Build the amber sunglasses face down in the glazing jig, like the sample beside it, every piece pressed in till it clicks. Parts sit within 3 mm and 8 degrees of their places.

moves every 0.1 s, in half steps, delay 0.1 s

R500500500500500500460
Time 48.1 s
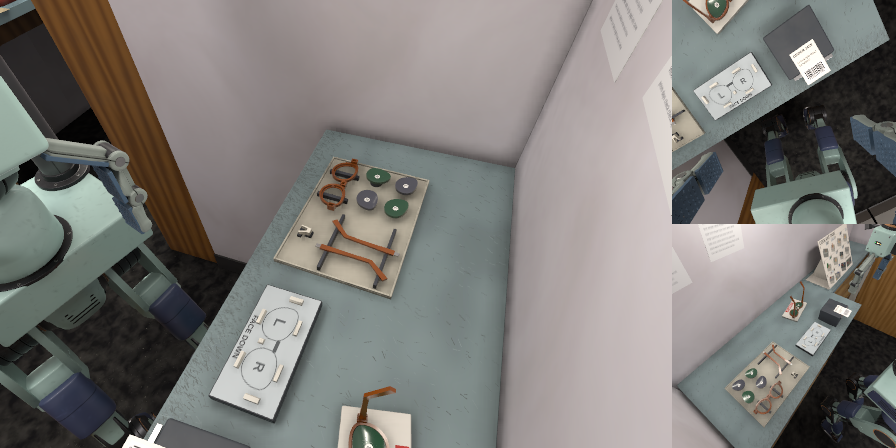C550 R443568289499600500443500418138e367493333

R507506513500500500460
R519514536500500500460
R534524561500498500460
R543530578500496500460
R550536588500494500460
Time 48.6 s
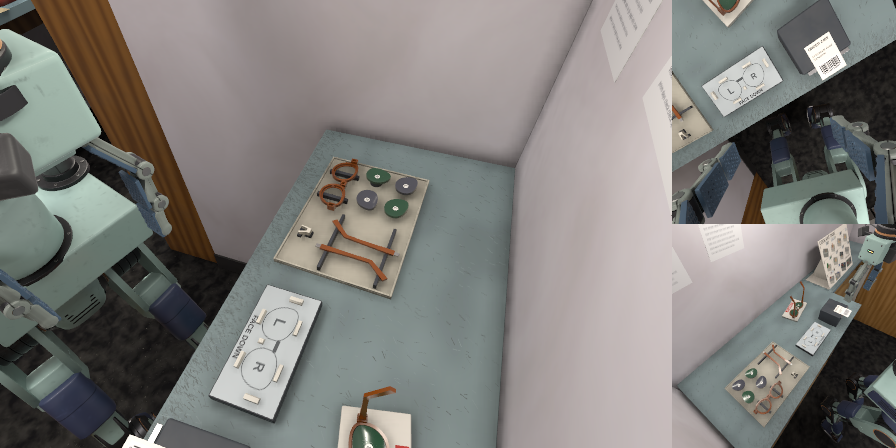C550 R448571299499600500444499417098e367493333

R551536592500494500460
R551536592502494500464
R553536594502494498500
R553536592502494498500
R551536594502494498500
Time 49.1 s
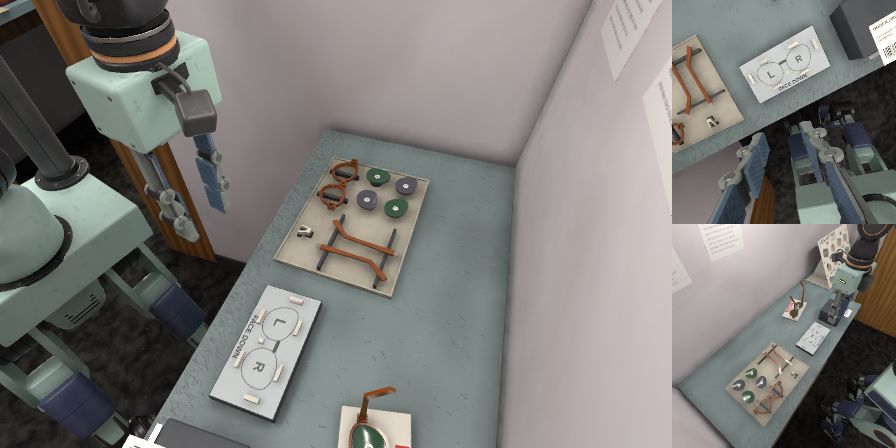C550 R463582326499600499449499414040e378493334

R551536592502494498500
R550536590502494500500
R553536592502492500500
R553536594502492498500
R551536592502494498500
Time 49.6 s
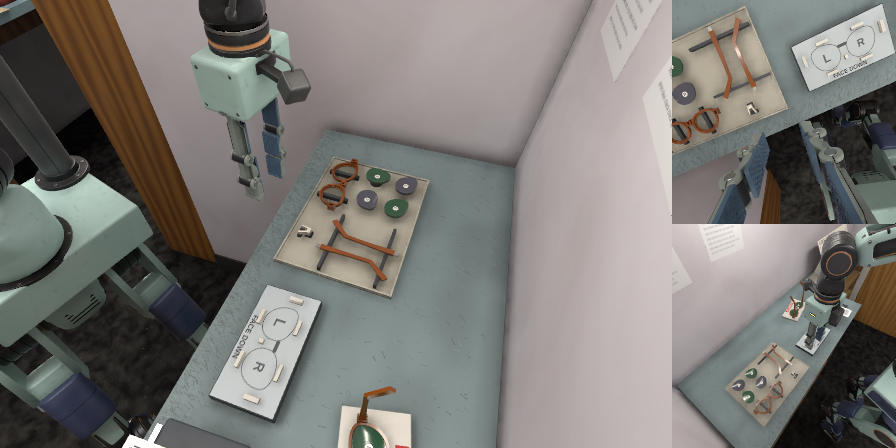C550 R475591349499600499454499411040e392494337

R551536592502494498500
R553536592502494498500
R551536592502494498500e566528540
R550538590500494500500
R550542588500492498500
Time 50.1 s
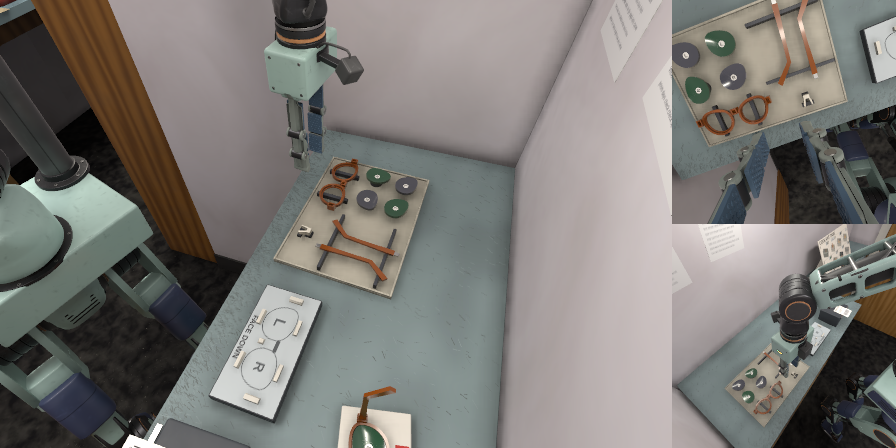C550 R490603377499600499460499408040e414502348

R545556578502492498500
R536570563502494498500
R526578542502496498500
R514576521
R507562505
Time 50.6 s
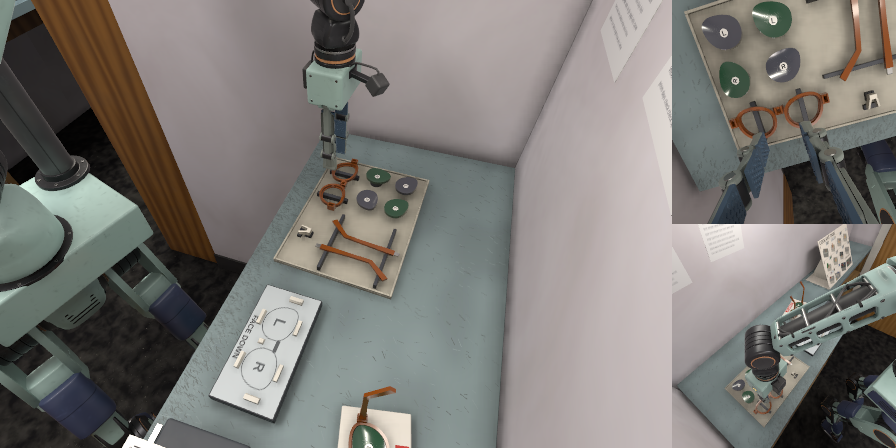C550 R499619392499600499464499407040e427511357

R502548500
R500528498
R500512498
hold
R500498498500498500500
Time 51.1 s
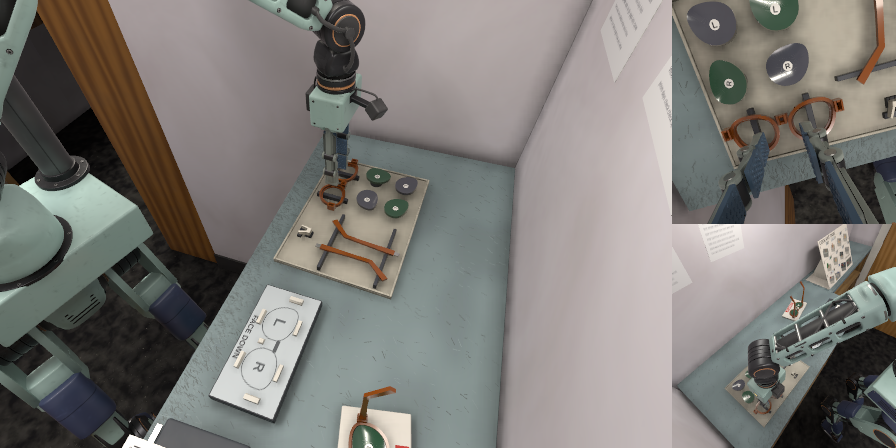C550 R499628393500600500464500407040e431515358

hold
R500500500
R502504500
R506506497
R506508495498500500500
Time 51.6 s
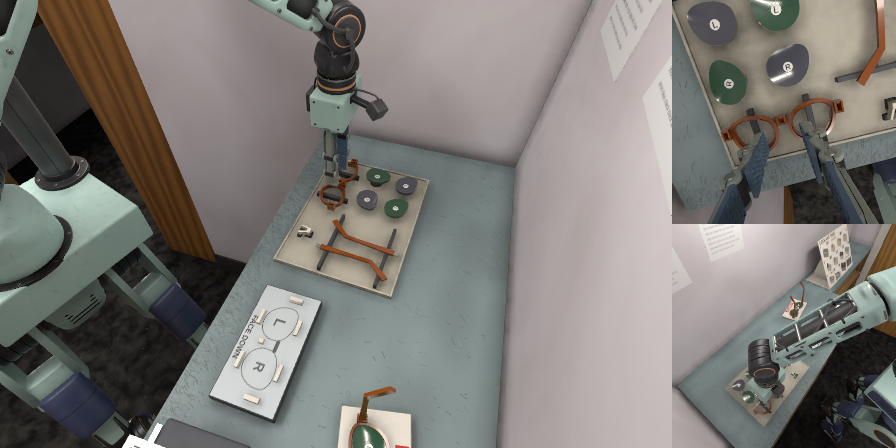C550 R499629393500600500465500406040e431515358

R504510498
R500514500
R500518500
R500518500
R500512500
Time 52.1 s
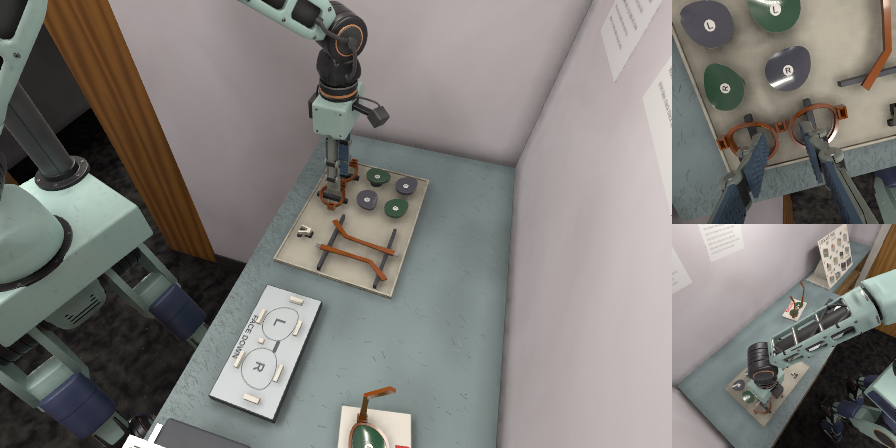C550 R500632392500600499465499406040e433517359

R500506500
hold
hold
R500500500500500500483
hold
hold
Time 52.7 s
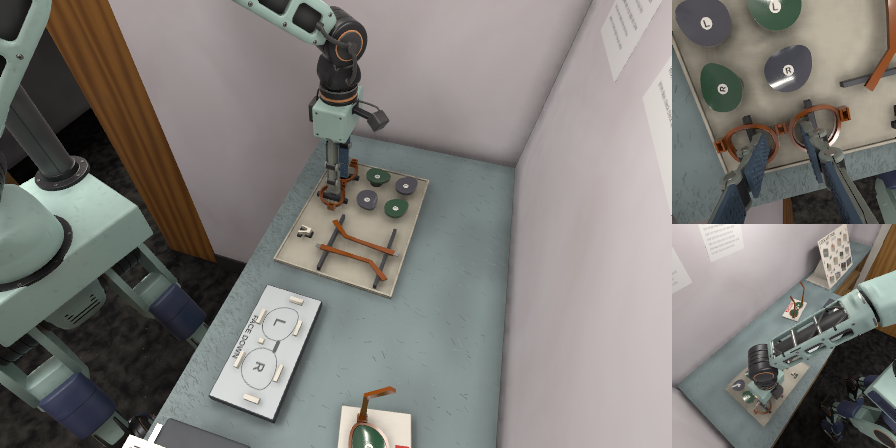C550 R500634392500600499465499406040e434517359

hold
hold
hold
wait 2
R500490500
R500474498
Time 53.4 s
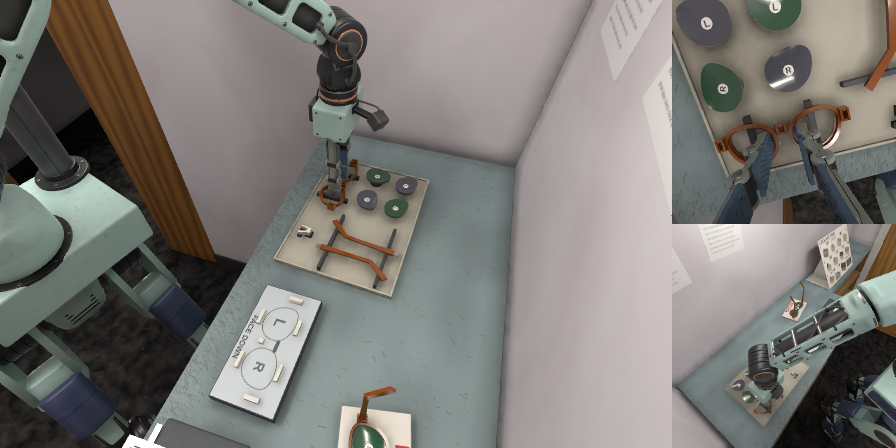C550 R500634392500600499465499406029e434517359

R495452484
R489442465
R480454438500498500500
R474476412
R471492400
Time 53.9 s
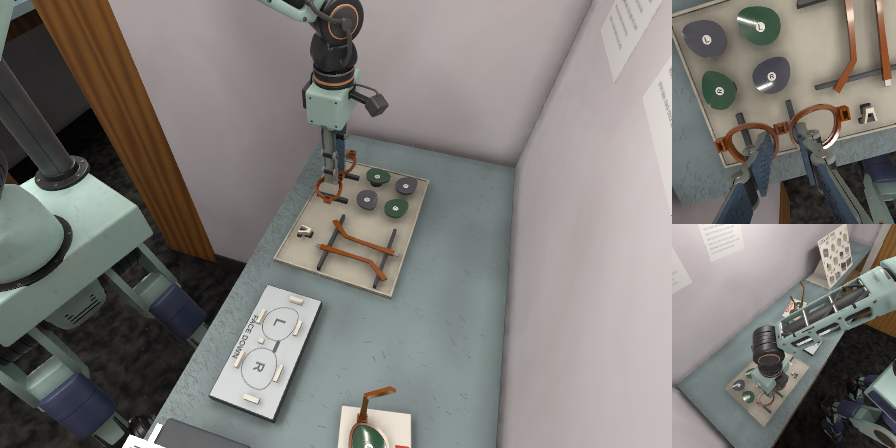C550 R497622382500600499466499406029e425508351

R471498400
R469500400
R469500398500498500500
R469500400
R469500400
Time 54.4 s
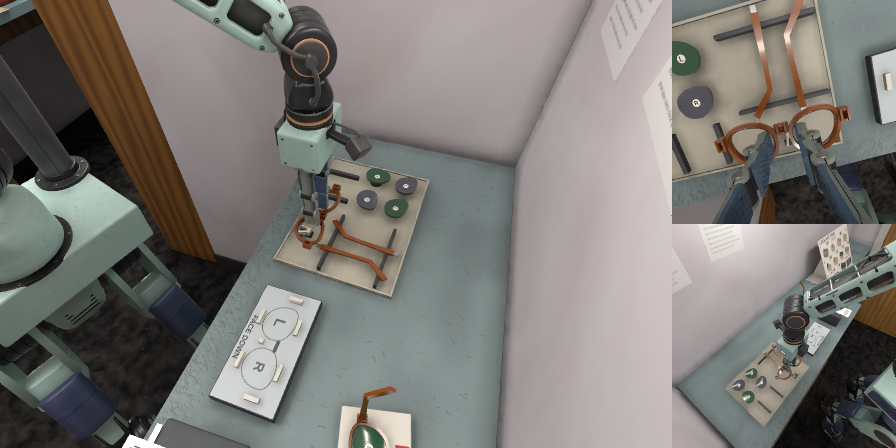C550 R490622357500600500467500406029e418503342

R471500402
R471500400
R469500400498498502500
R469500398
R471502404
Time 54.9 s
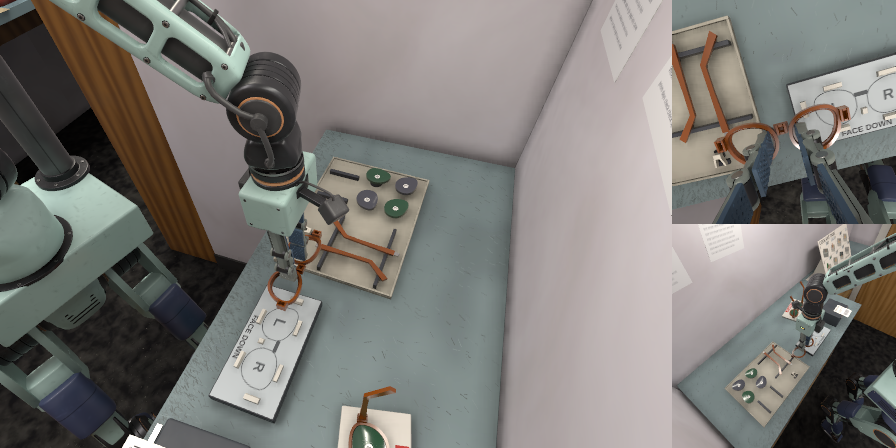C550 R481622329500600500468500405029e411499333

R471506408
R477516422
R483526441
R489530467
R497528486
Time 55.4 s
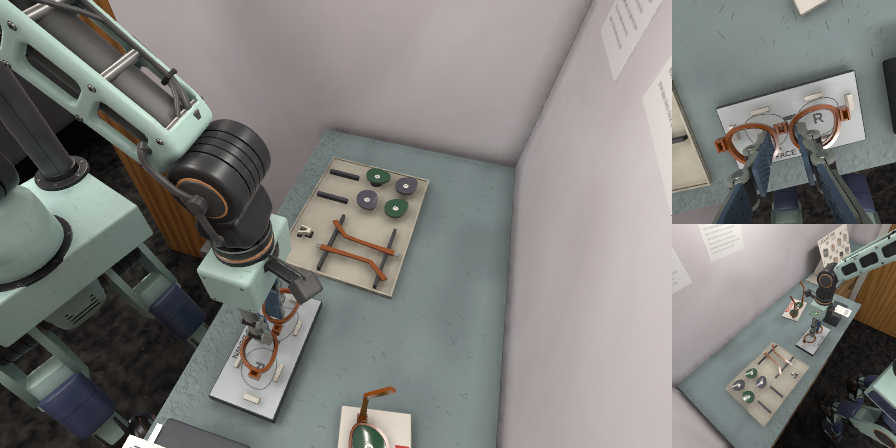C550 R474626306499600500468500405029e411500326

R500520496
R500510500
hold
hold
hold
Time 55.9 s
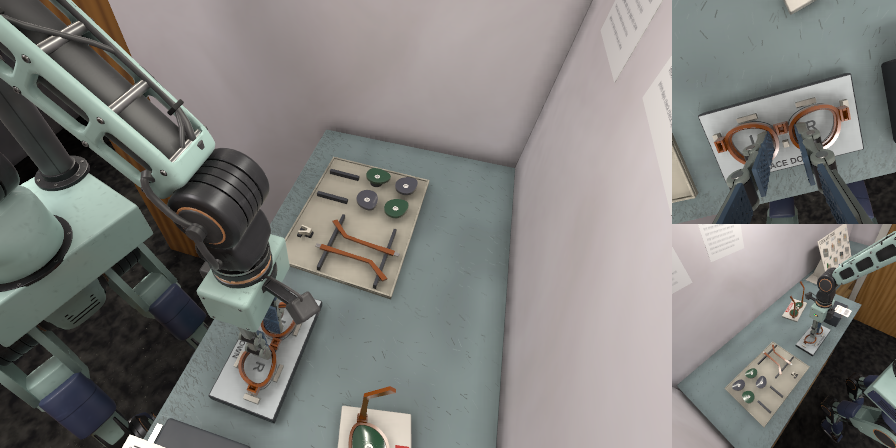C550 R474629305499600500468499405029e412501326

R498506502500498500500
R498510504
R498512502
R500510500
R500510500
R500508500
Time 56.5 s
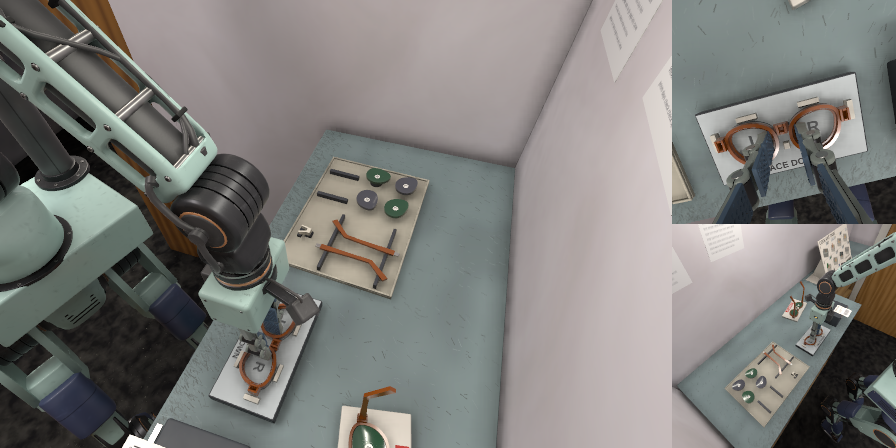C550 R474632306499600500469499405029e414501325

R500506500
hold
hold
R500500500
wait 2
R500500500500500500510
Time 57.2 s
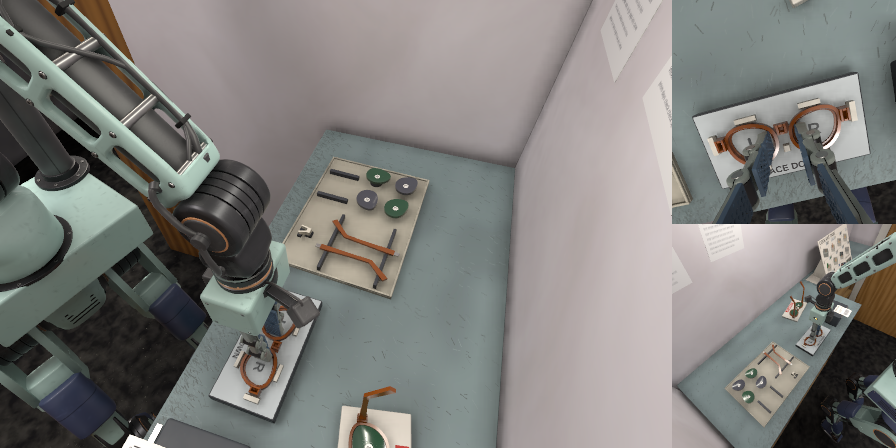C550 R474633306499600500469499405029e414502325

R500500500500500500509
hold
hold
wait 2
R500488500
R500474504
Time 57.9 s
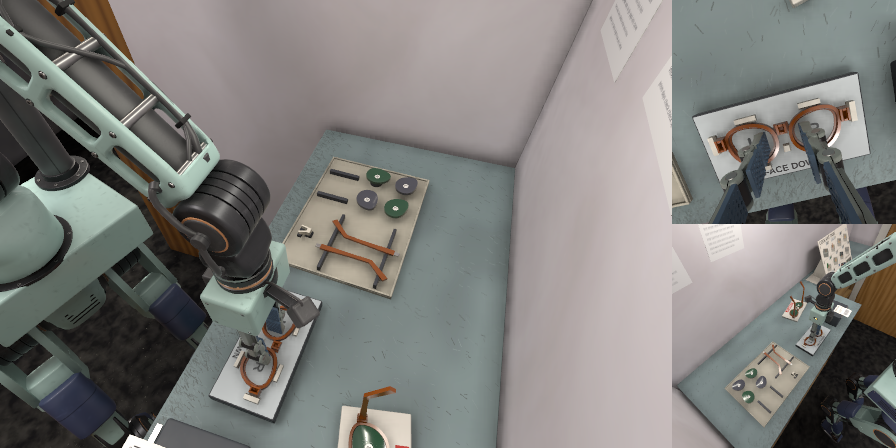C550 R474633306499600500469499405038e414502325

R508458519
R520450538
R534462561500502500500
R542482581500504500512
R546496590500506502500
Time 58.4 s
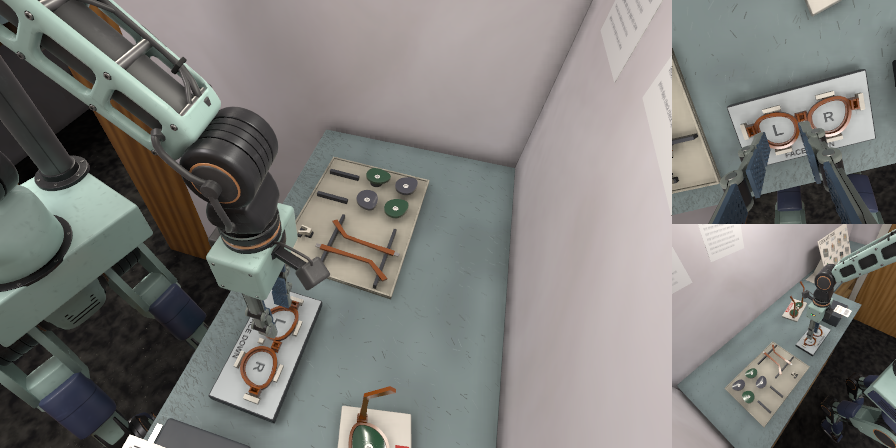C550 R478623314500600499468500405038e410499329

R549500592502506500500
R549500592502504500500
R546500590502504500500
R547500592500506500500e534518537
R546500590500506498500e534520539
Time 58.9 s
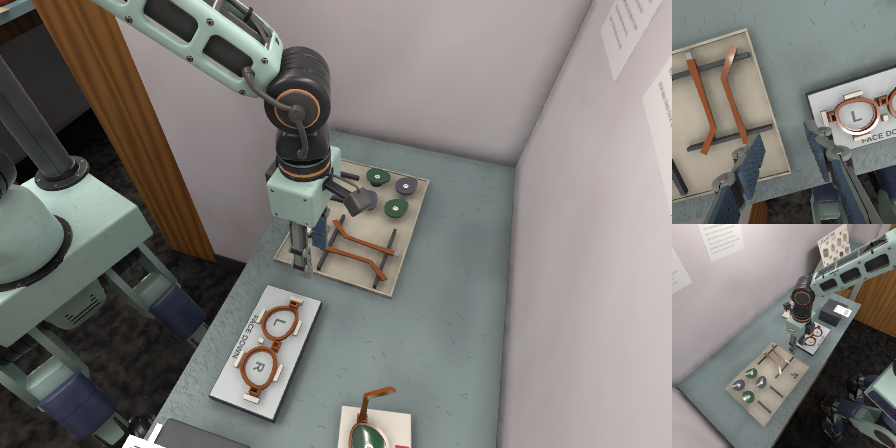C550 R492622341499600500463499407050e421504339

R546500590502504498500e533522535
R546500590502504500500
R549502592502504500500
R549502592502504498500
R547500592502506498500
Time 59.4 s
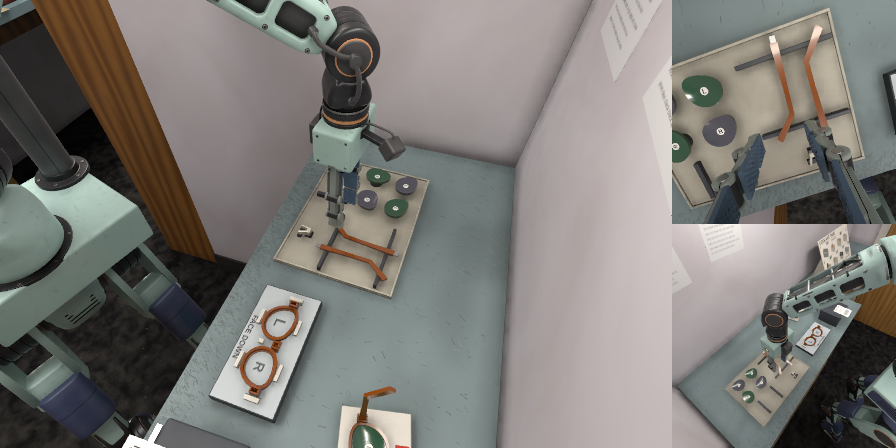C550 R503622364499600500459499409050e429510347

R547500592
R546502588500504498500
R544504582500504498500
R536510569
R529516556502502500500
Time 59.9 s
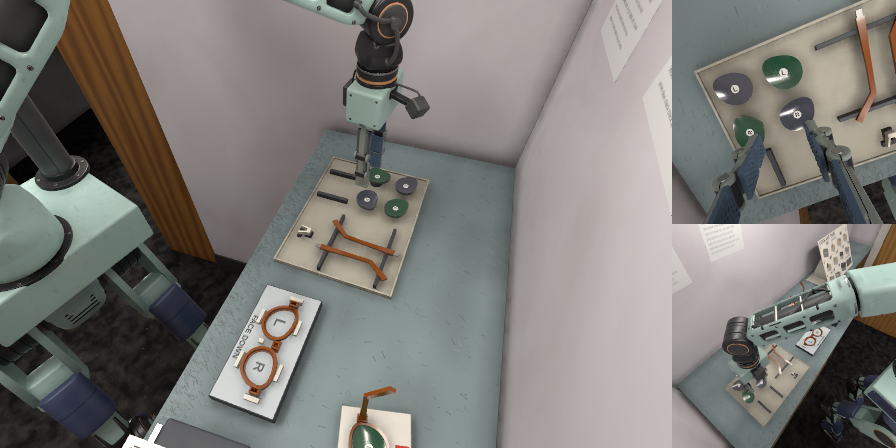C550 R516623388500600499455499411050e439522359

R519522536
R510524519
R503516506
hold
hold
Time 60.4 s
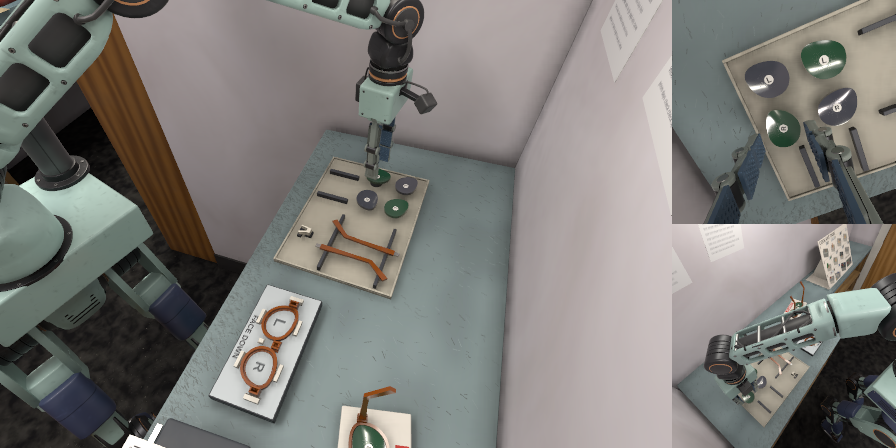C550 R520628397499600500454500411050e444530364

hold
R502510500
R502520500500498500500
R502524498
R500522498
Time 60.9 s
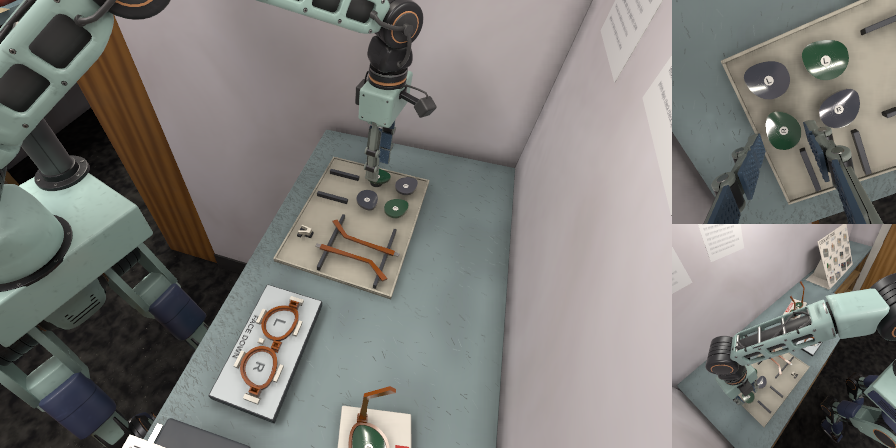C550 R520630397500600500455500411050e445531364

R500516500
R500508502
R500504500
R500502500
R500500500500500500488
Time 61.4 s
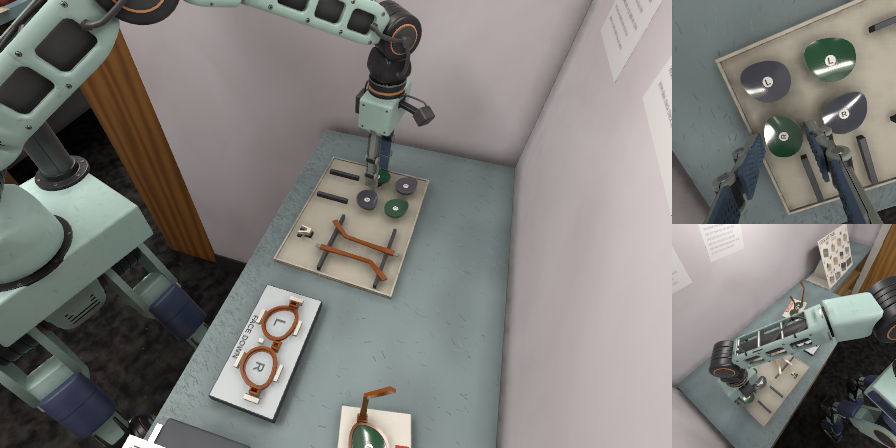C550 R520634397500600500455500411050e445532364

hold
hold
hold
hold
hold
R500488500
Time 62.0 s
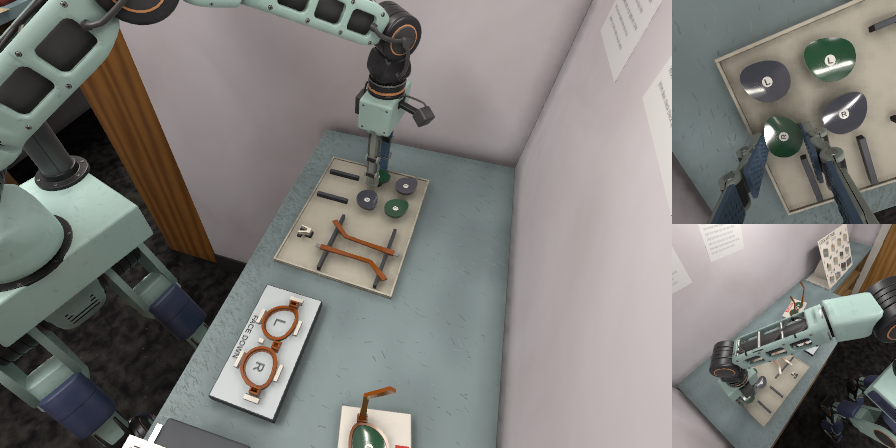C550 R520634397500600500455500411041e445532364

R500474496
R492452483500504500500
R480442462500510500500
R466454433500520500500
R454478412500530502500
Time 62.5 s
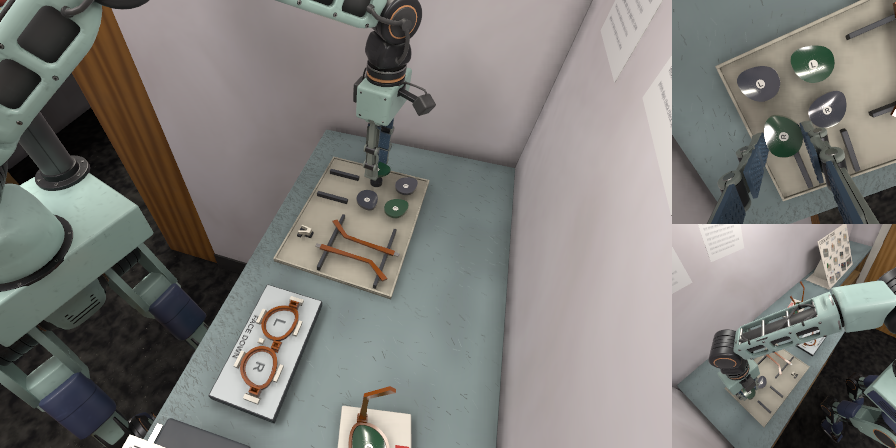C550 R518625393500600500452500412041e441526361

R451492402500534502500
R448498398498536502500
R449500402498536502500
R451500400498536502500
R451500400498534502500
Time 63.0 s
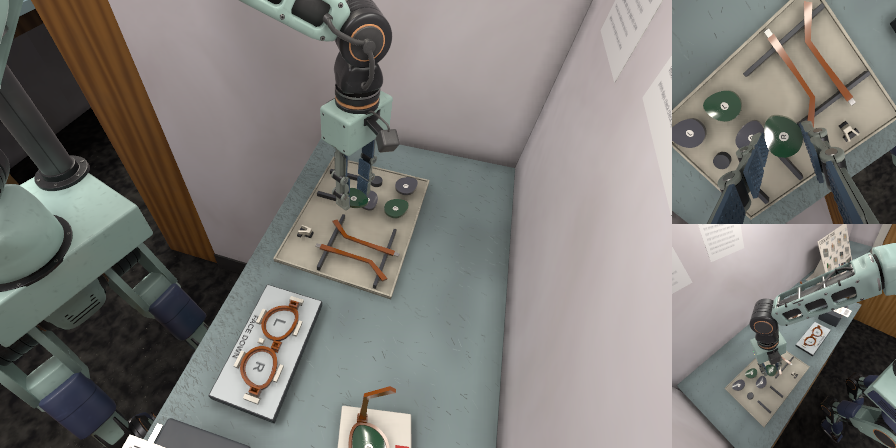C550 R505622367500600500427500431041e429511350

R451500400500534502500
R451500402500536500500
R449498402498536500500
R449498400498536502500
R451500400498534502500
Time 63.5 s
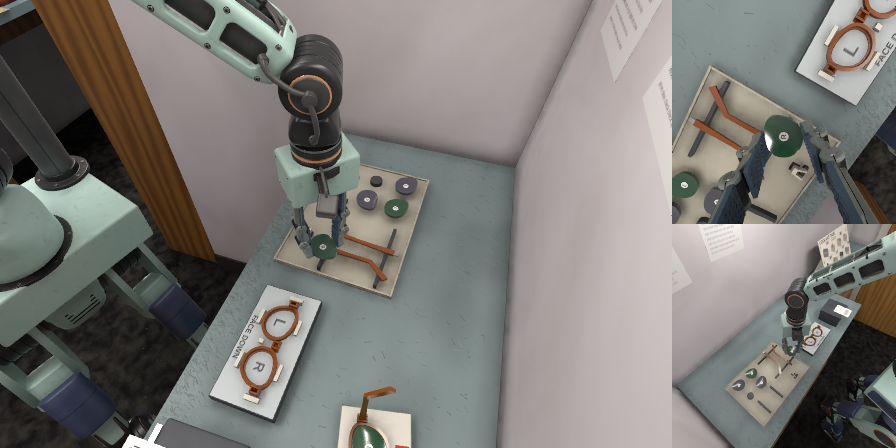C550 R490621337500600500407500463041e417502339

R451502400498534502500
R449500400498536502500
R449500400498536500500
R453504406500532500500
R461514421500522500500
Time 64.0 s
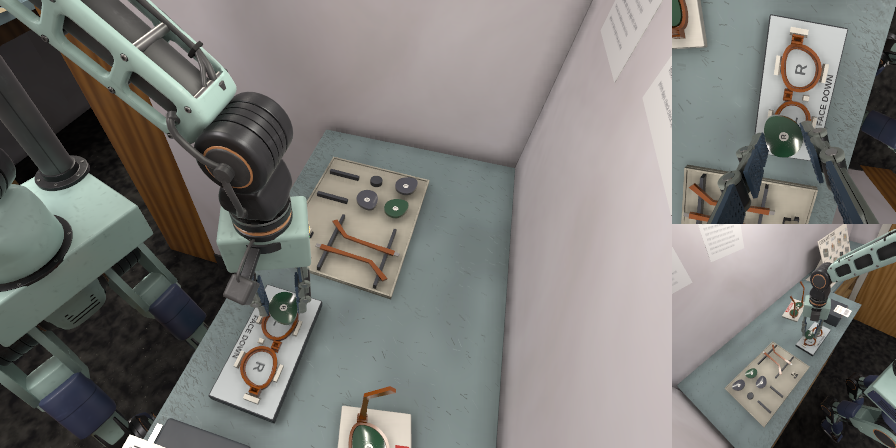C550 R478622312500600500400500493041e411500334

R468524437498514502500
R480530462498508502500
R492530483
R497522494
R500510500
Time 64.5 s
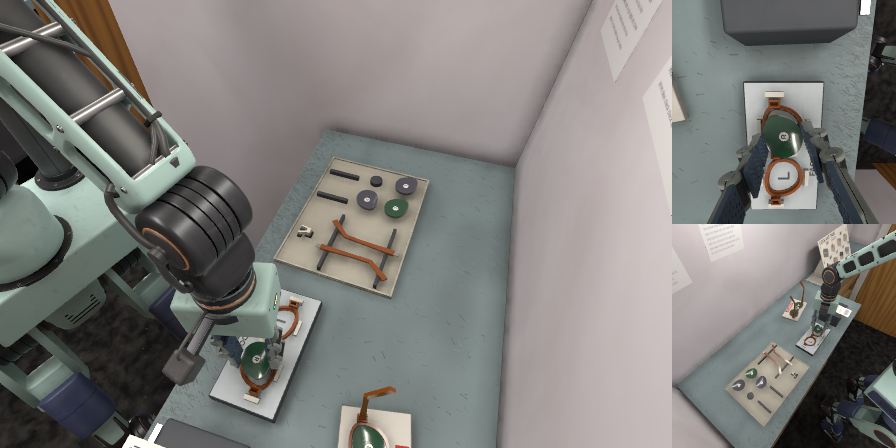C550 R471628297499600501400499506041e413501329

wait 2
R500500500
hold
R500502500
R500506500
R500512500500502500500
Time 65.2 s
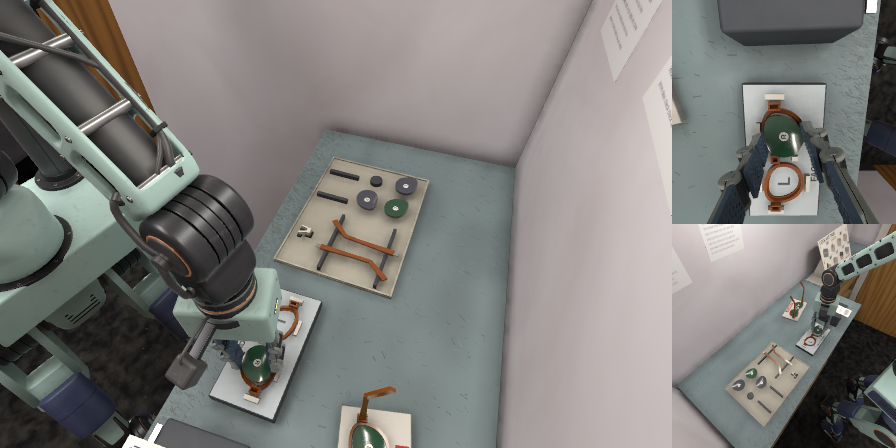C550 R471630297499600500400499505041e414501329

R500512500
R500510500
R500506500
R500504500
hold
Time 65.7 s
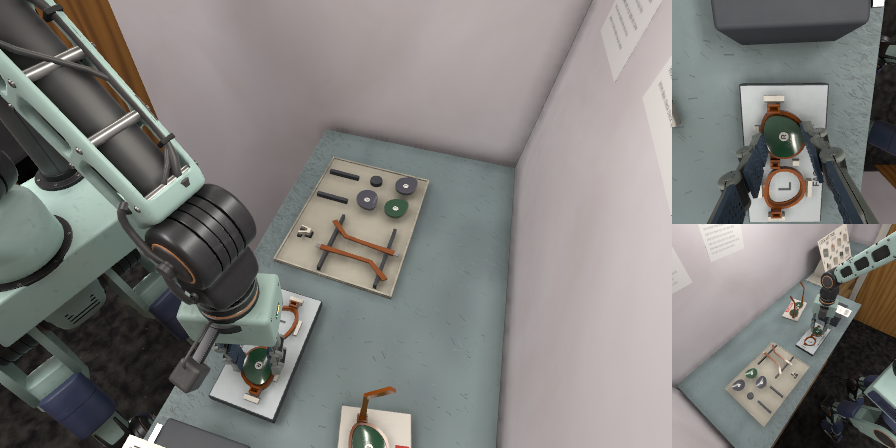C550 R471632297499600500400499506041e416502329

hold
R500502500500500500510
R500502500500500500507
hold
hold
R500498500
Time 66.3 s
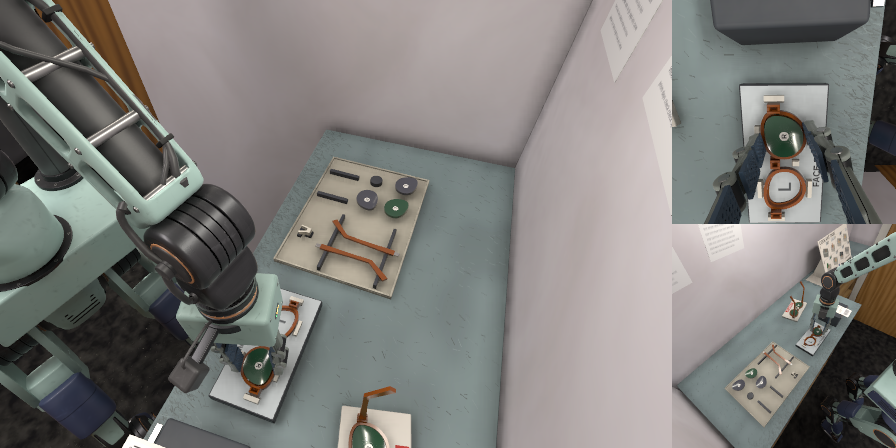C550 R471632297499600500400499506048e416502329

R500494500
R500492500
R500494498
hold
hold
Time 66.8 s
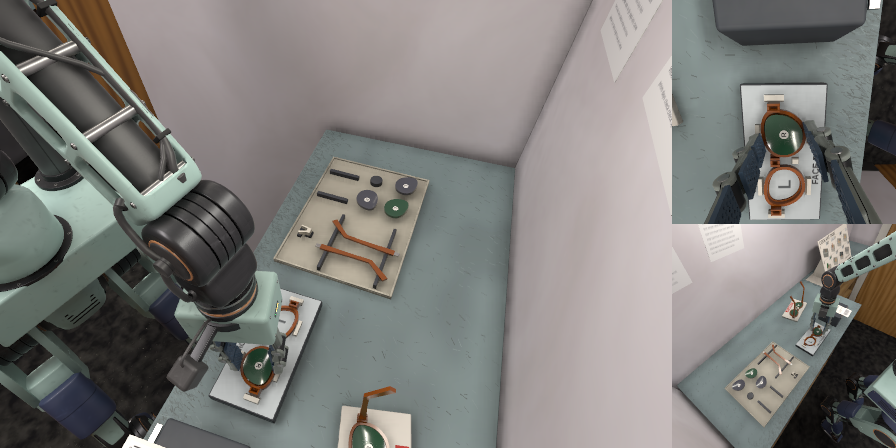C550 R471631297499600500400499506048e415502329

R500500500500500500466
hold
hold
hold
hold
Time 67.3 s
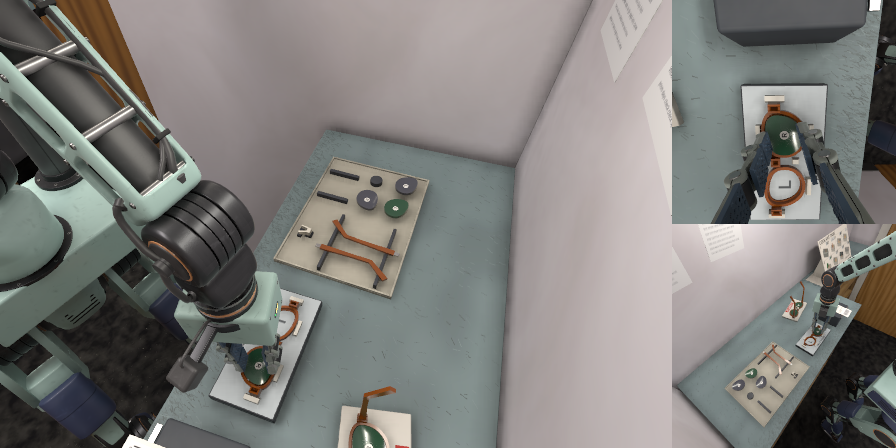C550 R471631297499600500400499506026e415502329

hold
R500502500
R500508500
R500516500
R500516500
